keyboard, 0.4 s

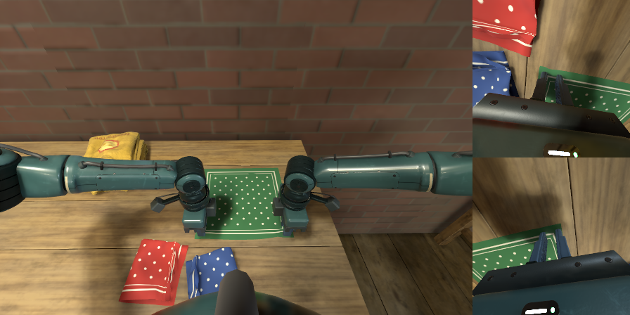R 136 529 303, 1 100 -1, 0 -1 -100, 18. L -94 529 302, 1 100 0, 0 0 100, 18. Base. Head 0 42. Camera 1362, 0 67 74, 100 0 0

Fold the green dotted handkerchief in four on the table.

R> r23 w1 z6 L> r27 w1 z6
